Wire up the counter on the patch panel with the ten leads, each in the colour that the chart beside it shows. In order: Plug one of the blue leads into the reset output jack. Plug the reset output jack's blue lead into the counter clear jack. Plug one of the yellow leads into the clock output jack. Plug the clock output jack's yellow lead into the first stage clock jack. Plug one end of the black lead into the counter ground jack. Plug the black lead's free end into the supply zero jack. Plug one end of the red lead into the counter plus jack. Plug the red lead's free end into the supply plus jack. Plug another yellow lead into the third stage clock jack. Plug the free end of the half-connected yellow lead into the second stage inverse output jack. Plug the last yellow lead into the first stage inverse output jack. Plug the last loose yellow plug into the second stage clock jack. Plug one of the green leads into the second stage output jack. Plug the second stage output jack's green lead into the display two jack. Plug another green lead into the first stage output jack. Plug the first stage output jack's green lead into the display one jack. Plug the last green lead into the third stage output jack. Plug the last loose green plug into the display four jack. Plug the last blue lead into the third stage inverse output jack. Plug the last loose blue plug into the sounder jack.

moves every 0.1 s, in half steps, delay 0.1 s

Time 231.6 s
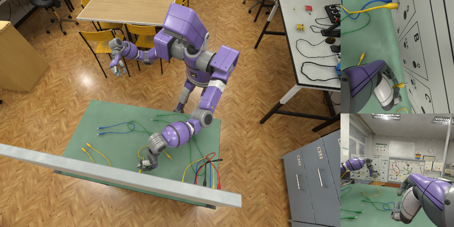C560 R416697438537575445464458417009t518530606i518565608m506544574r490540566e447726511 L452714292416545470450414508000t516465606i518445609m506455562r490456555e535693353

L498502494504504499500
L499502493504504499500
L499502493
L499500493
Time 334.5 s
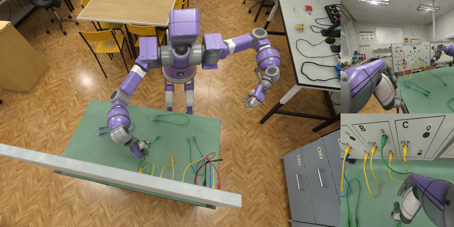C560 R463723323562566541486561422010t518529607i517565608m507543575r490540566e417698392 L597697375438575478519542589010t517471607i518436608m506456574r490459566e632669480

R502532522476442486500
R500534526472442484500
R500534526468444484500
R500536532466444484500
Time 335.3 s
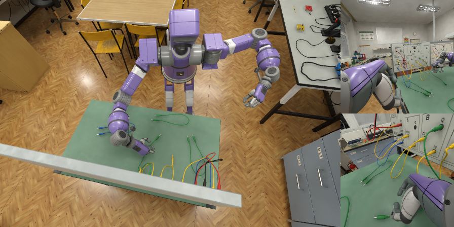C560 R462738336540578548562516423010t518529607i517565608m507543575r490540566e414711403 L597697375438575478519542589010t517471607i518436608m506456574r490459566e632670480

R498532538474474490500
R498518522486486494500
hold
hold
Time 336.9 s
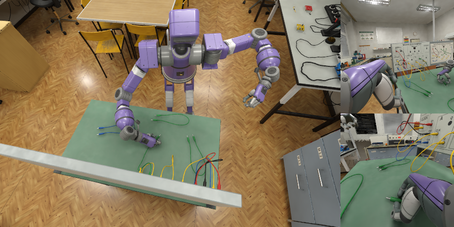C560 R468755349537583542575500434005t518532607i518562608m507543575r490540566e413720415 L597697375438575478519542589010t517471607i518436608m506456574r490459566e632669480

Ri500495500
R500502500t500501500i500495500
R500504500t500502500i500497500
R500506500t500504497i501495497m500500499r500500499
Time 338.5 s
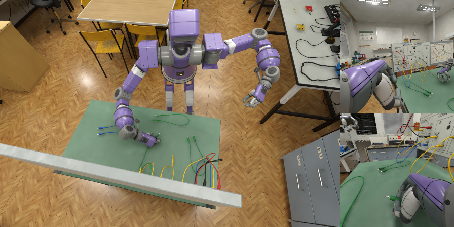C560 R469749350537583542575500434000t518535606i520556608m507543565r490542557e411719414 L597697375438575478519542589010t517471607i518436608m506456574r490459566e632669480

R500376500r500501499
R500370500t503514492i498487492m500501499
R500370500t503517490i503485490
R500366500t503519489i504483488
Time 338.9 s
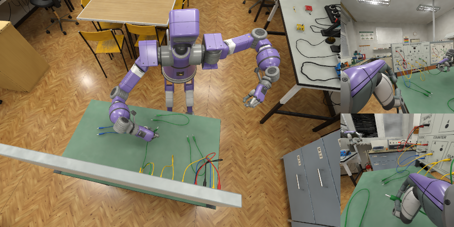C560 R469724350537583542575500434000t517535606i519555608m507544563r490543556e408711409 L597697375438575478519542589010t517471607i518436608m506456574r490459566e632669480

R500368500t504521487i505481486
R500370496502502498500t504520487i504481486
R506396472512518494500t503516491i504485490m500501499r500501499
R510424448524534490500t502512493i503488492
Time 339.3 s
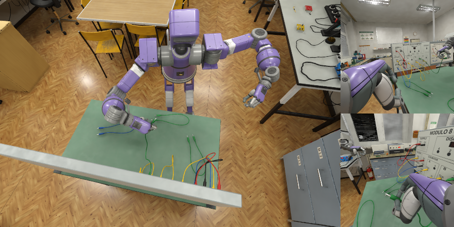C560 R468695349537583542574500433000t518536606i519555608m507545563r490543556e409699400 L597697375438575478519542589010t517471607i518436608m506456574r490459566e632669480

R512452434534546486500t502515492i503486491
R510474436536552486500t502517490i504484489
R508490442536554486500t502519488i504482487r500500501
R508496446536554486500t503521486i505480485
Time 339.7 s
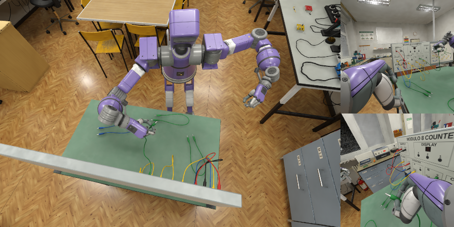C560 R472683337557569544551512415000t518536606i519555608m507546562r490544555e414693393 L597697375438575478519542589010t517471607i518436608m506456574r490459566e632669480

R508500450536554486500t503523484i505478483m500500501e498498502
R508502454536554486500
R508504458538554486500
R508504462538554486500
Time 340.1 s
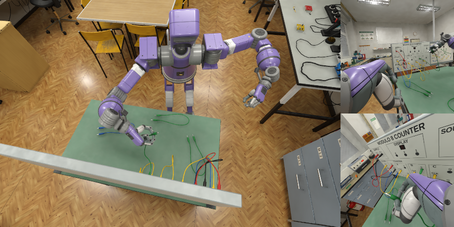C560 R474682326579551533517534407000t518536606i519555608m507546563r490544556e414692392 L597697375438575478519542589010t517471607i518436608m506456574r490459566e632669480

R510504462538556486500
R510504464538556486500
R512504466536554488500
R512502468536554488500
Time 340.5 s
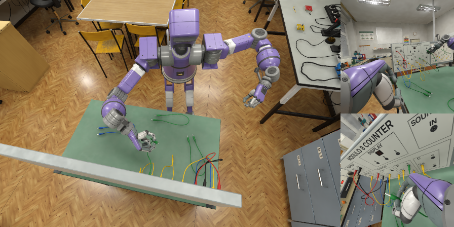C560 R477682317593536511486559420000t518536606i519555608m507546563r490544556e415692392 L597697375438575478519542589010t517471607i518436608m506456574r490459566e632669480

R514500470536554486500
R514500468538554486500
R516500468538554486500
R518498466536554486500
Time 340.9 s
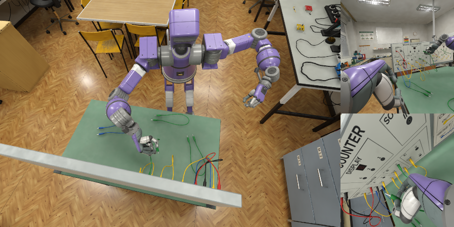C560 R480682309594528482467579449000t518536606i519555608m507546563r490544556e418690389 L597697375438575478519542589010t517471607i518436608m506456574r490459566e632669480

R520496466536554486500
R522492462538554486500
R524488456536552486500
R522490450530544490500
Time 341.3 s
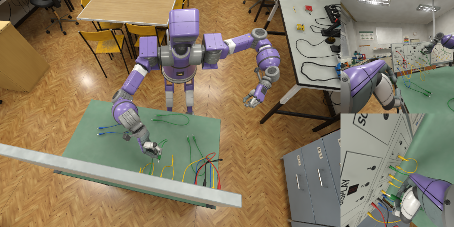C560 R484681300584528453463592488000t518536606i519555608m507546563r490544556e427686382 L597697375438575478519542589010t517471607i518436608m506456574r490459566e632669480

R510494450518528494500
R498498456
R492500468t503521485i505479484
R494498480500500500500t503518489i504482488m500500499r500500499
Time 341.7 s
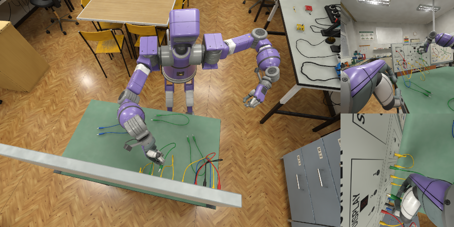C560 R486680289574532441467594509000t518536606i519555608m507546563r490544556e438678376 L597697375438575478519542589010t517471607i518436608m506456574r490459566e632669480

R496500490t502514492i503486491
R498500494t501511494i502489493
hold
hold
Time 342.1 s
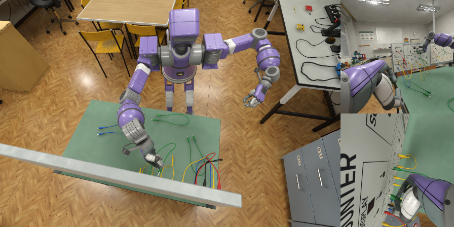C560 R485680286574532441467594509000t518536606i520556609m507546562r490544555e440676376 L597697375438575478519542589010t517471607i518436608m506456574r490459566e632669480

hold
R500500500
Rt505511493i496490493m500500501r500500501
hold
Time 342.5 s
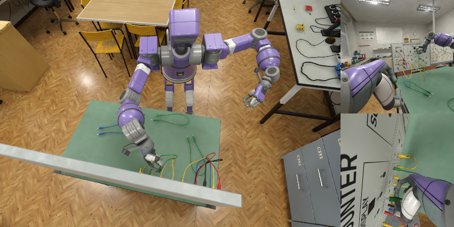C560 R485680286574532441467594509000t516536606i525554608m507546562r490544555e440676376 L597697375438575478519542589010t517471607i518436608m506456574r490459566e632669480

hold
Ri502490494
hold
hold
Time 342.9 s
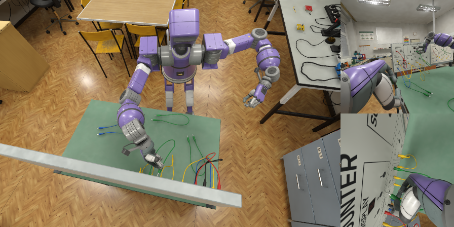C560 R485680286574532441467594509000t519535606i519555608m507546563r490544556e440676376 L597697375438575478519542589010t517471607i518436608m506456574r490459566e632669480

hold
hold
hold
hold
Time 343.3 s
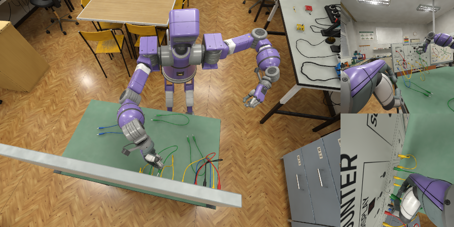C560 R485680286574532441467594509000t519535606i519555608m507546563r490544556e440676376 L597697375438575478519542589010t517471607i518436608m506456574r490459566e632669480

hold
hold
hold
hold
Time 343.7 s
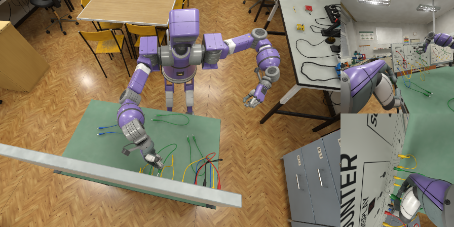C560 R485680286574532441467594509000t519535606i519555608m507546563r490544556e440676376 L597697375438575478519542589010t517471607i518436608m506456574r490459566e632669480

hold
hold
hold
hold
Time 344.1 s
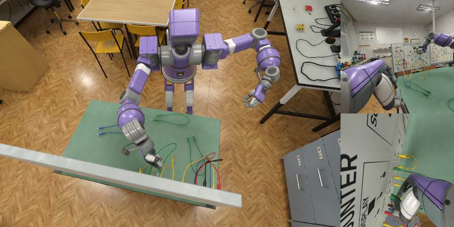C560 R485680286574532441467594509000t519535606i519555608m507546563r490544556e440676376 L597697375438575478519542589010t517471607i518436608m506456574r490459566e632669480

hold
R502502496494496500500
R504502494488490502500
R504502492484488504500e488508504
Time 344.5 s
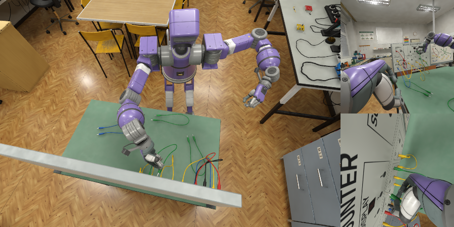C560 R485680286575531441467594507000t519535606i519555608m507546563r490544556e440676376 L597697375438575478519542589010t517471607i518436608m506456574r490459566e632669480

R504500492484490502500
R502502492490494500500
R498500490
R496500490t500512494i502489494
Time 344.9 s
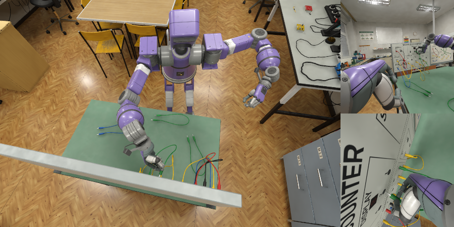C560 R486680284578526444465594495000t519535606i519555608m507546563r490544556e438678376 L597697375438575478519542589010t517471607i518436608m506456574r490459566e632670480

R496498492
R496498494
R494498494498502500500
hold
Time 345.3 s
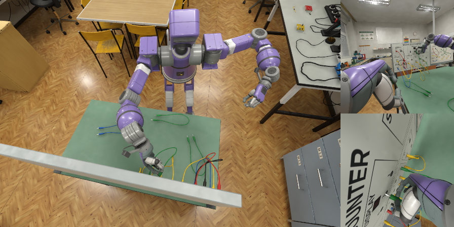C560 R485680283579526444466594495000t517535606i522555608m507546563r490544556e439677376 L597697375438575478519542589010t517471607i518436608m506456574r490459566e632670480

hold
Rt504513493i499488492
Rt504515491i500486490
Rt505517490i501484489
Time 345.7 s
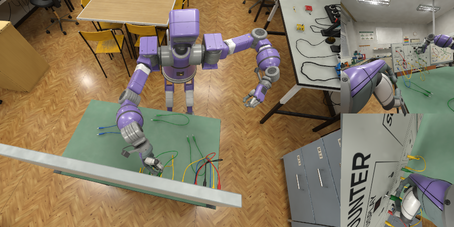C560 R485680282578526443465594495000t517536606i522555608m507546563r490544556e439677376 L597697375438575478519542589010t517471607i518436608m506456574r490459566e632670480

Rt505519488i502482487
Rt505521487i504480486
R498502498t505522486i505479485
hold
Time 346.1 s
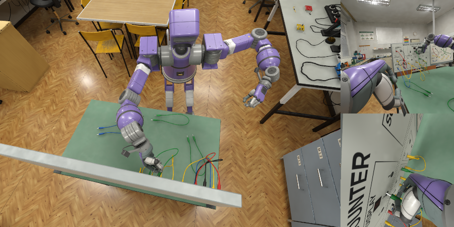C560 R485680282578526443465594495000t517536605i519555608m507546563r490544556e439677376 L597697375438575478519542589010t517471607i518436608m506456574r490459566e632670480

Rt505523485i505479484
R502500502498500500500
R504500508498502500500
R504500512
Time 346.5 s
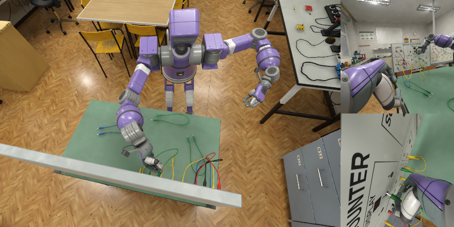C560 R485680283578525443465594494000t518536606i519555608m507546563r490544556e438678376 L597697375438575478519542589010t517471607i518436608m506456574r490459566e632670480

R502500512t503519488i504482487m500500499r500500499
R502500508t503515491i503486490m500500498r500500498
Rt502511494i502489493r500500499
hold
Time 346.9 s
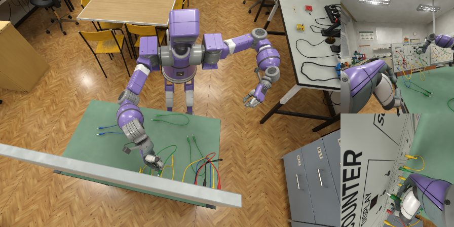C560 R485680285577525442465594494000t519536606i519555608m507546562r490544555e437679377 L597697375438575478519542589010t517471607i518436608m506456574r490459566e632670480

Rm500500501
hold
hold
hold
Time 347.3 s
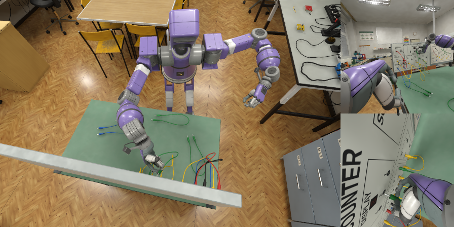C560 R485680285578525442465594494000t519535606i523555608m507546562r490544555e437679377 L597697375438575478519542589010t517471607i518436608m506456574r490459566e632670480

hold
hold
Rt503512493i498488492r500499501
hold
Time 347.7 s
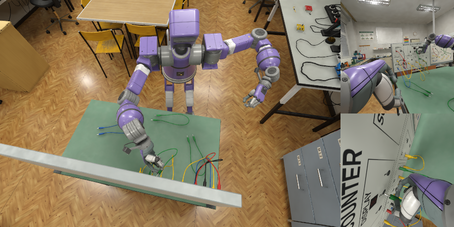C560 R485680285578525442465594494000t518535606i523555608m507546562r490544555e437679377 L597697375438575478519542589010t517471607i518436608m506456574r490459566e632670480

hold
Ri501489494
hold
hold
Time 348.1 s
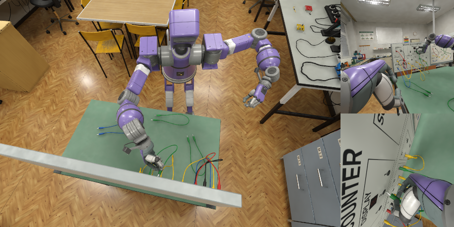C560 R485680285578525442465594494000t520535606i519555608m507546562r490543556e437679377 L597697375438575478519542589010t517471607i518436608m506456574r490459566e632670480

hold
hold
hold
hold
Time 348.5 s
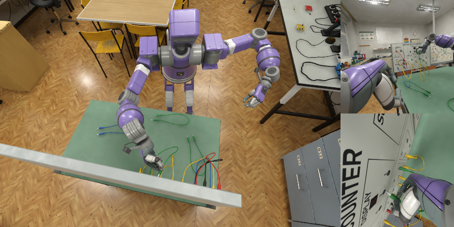C560 R485680285578525442465594494000t520535606i519555608m507546562r490543556e437679377 L597697375438575478519542589010t517471607i518436608m506456574r490459566e632670480

hold
hold
hold
hold
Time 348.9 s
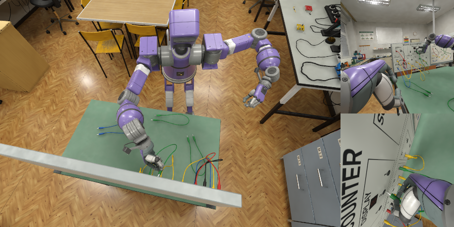C560 R485680285578525442465594494000t520535606i519555608m507546562r490543556e437679377 L597697375438575478519542589010t517471607i518436608m506456574r490459566e632670480

hold
hold
hold
hold
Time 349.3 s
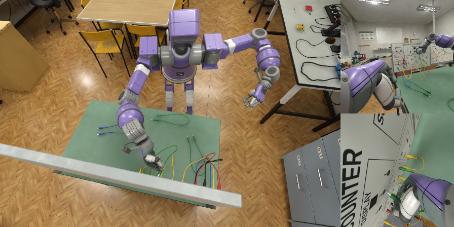C560 R485680285578525442465594494000t520535606i519555608m507546562r490543556e437679377 L597697375438575478519542589010t517471607i518436608m506456574r490459566e632670480

R502502498500496500500
R506504498500494500500
R506504498500494500500
R506502498498496502500t500512494
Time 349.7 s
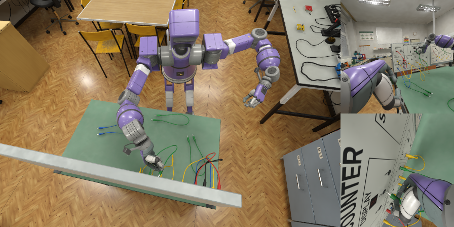C560 R486680285579525444465594493000t520535606i519555608m507546562r490543556e437679377 L597697375438575478519542589010t517471607i518436608m506456574r490459566e632670480

R502500496
R498500494
R496500492
R496500492
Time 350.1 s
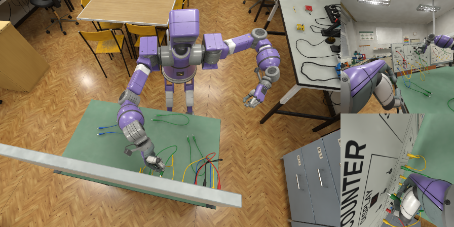C560 R487680284580525445465593492000t519535606i519555609m507546562r490543556e438679376 L597697375438575478519542589010t517471607i518436608m506456574r490459566e632670480

R494500494
R492498496500502500500
hold
hold
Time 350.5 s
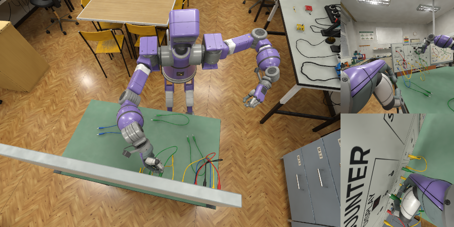C560 R485680283579525445465593492000t519535606i519555609m507546562r490543556e439678376 L597697375438575478519542589010t517471607i518436608m506456574r490459566e632670480

Rt501514492i503487491
Rt501516490i503485489
Rt502518488i504483487
Rt502520487i505481486
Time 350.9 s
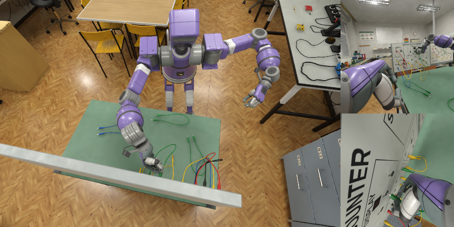C560 R485680283579525444465593492000t519535606i519555609m507546562r490543556e439678376 L597697375438575478519542589010t517471607i518436608m506456574r490459566e632670480

Rt502522485i505479483
Rt503523484i506478482
R496498496498504500500
R490496492494510498500
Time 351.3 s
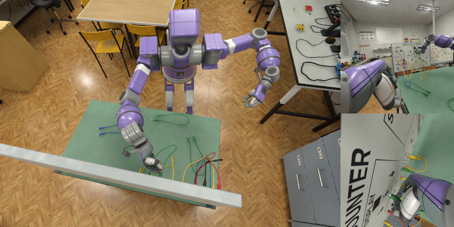C560 R485680282579525444465593492000t519536606i519555609m507546562r490543556e439678376 L597697375438575478519542589010t517471607i518436608m506456574r490459566e632670480

R488498488494514498500
R488498482494514500500
R490498484496510500500
R492500488
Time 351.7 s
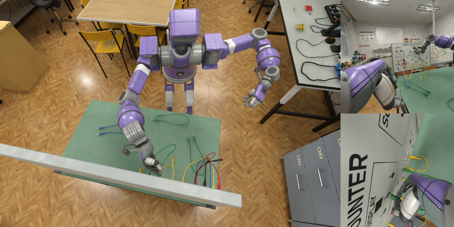C560 R484680281575523438465593492000t519536606i518556609m507546562r490543556e438679376 L597697376438575478519542589010t517471607i518436608m506456574r490459566e632670480

hold
R492500490
hold
hold
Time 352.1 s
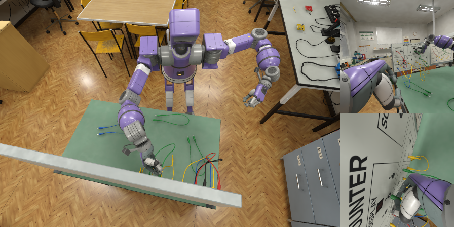C560 R484680280574522437465593492000t519536606i518556609m507546562r490543556e438679376 L597697376438575478519542589010t517471607i518436608m506456574r490459566e632670480

R494500492t502521486i506478482
R498500496t501511494i503488493
R502500502500500500500t500499500i500499500
R504500512i500501500
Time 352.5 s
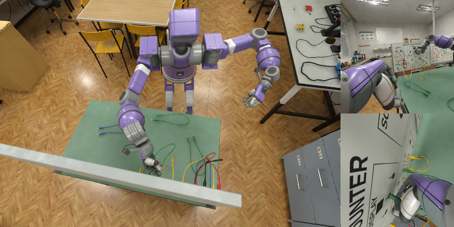C560 R484680280574522436465593492000t519536606i518556609m507546562r490543556e438680376 L597697375438575478519542589010t517471607i518436608m506456574r490459566e632670480

R508500520t500498500i500502500
R508500520t499498500i500502500
R502502516t500496501i500503499
R498502508t499497500i499506499m500499505r500498504
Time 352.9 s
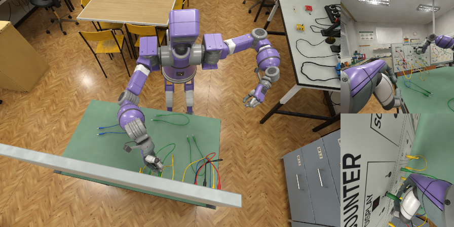C560 R485680283574522437465593492003t519534606i518558609m507546562r490543556e436681377 L597697375438575478519542589010t517471607i518436608m506456574r490459566e632670480

Rt499499500i500504499m500498507r500497506
Rm500499508r500497507
Rt499503500i501496499m499499508r500499507
Rt499505500i500494499
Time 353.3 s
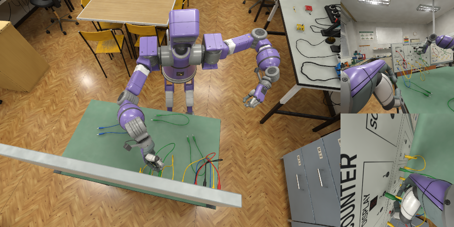C560 R485680284574522437465593492007t518531606i518563608m507544569r490540561e435682378 L597697375438575478519542589010t517471607i518436608m506456574r490459566e632670480

Ri500495500
Ri500495500m500500501
Ri501495500
Rt500501500i501495500
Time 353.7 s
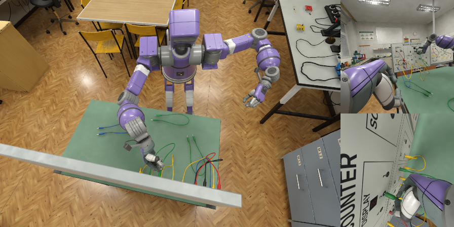C560 R485680285574522437465593492000t517536606i518557608m506543574r490540566e435682378 L597697375438575478519542589010t517471607i518436608m506456574r490459566e632670480

Ri501495499
Rt501505497i501494496m500500499r500500499
Rt501512493i502488492m500500497r500500497
Rt502517489i503484488
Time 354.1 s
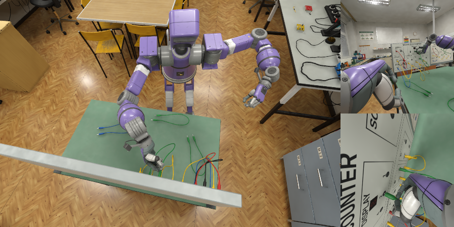C560 R485680285574522437465593492000t517536606i519554608m506543574r490540566e435682378 L597697375438575478519542589010t517471607i518436608m506456574r490459566e632670480

R500500498t502516491i503484489m500500497r500500497
R498498494m500500497r500500497
R496498488m500500497
R496498484498500500500m500500497r500500497
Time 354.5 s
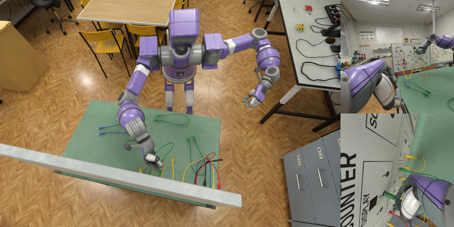C560 R485680285574522437465593492000t517538605i519553608m506543570r490540562e435682378 L597697375438575478519542589010t517471607i518436608m506456574r490459566e632670480

R494500480m500500497r500501497
R492500478
R494500478m500500497r500501498
R492500476
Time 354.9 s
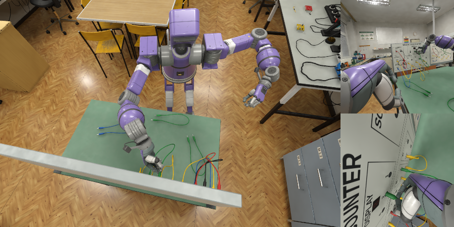C560 R485680283574522437465593492000t516538604i519553608m506543566r490541558e437681377 L597697376438575478519542589010t517471607i518436608m506456574r490459566e632670480

R492500472m500501498r500501498
R492502472
hold
Rm500501499r500501499
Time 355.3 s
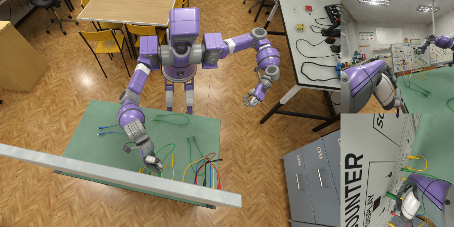C560 R485680283574522437465593492000t516538604i519554608m506544564r490542556e438680377 L597697377438575478519542589010t517471607i518436608m506456574r490459566e632670480

hold
hold
R496502486t503513494i503486491r500500501 L492508492502502500500
R500500498500500500500t502505498i501495496m500499505r500499505e490498504 L484514490502506498500
R502500500t502495502i499506499m500497507r500498508 L470524482504514496500e512514468
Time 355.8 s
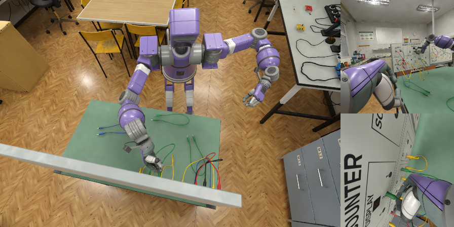C560 R485680283574522436465593492000t516538604i519554608m506545564r490542557e436681377 L595698376438575479521541589010t517471607i518436608m506456574r490459566e632670479

R502500500t502491504i499510500m500499506r500499507 L458534476508522494500e518514444
R502502498t501490504i498511500r500499506 L448542468512532492500
R500504502t500494501i499508500m500500502 L438552464516540490500
R494492514t500498499i500502500m500500502 L432550460516546488500
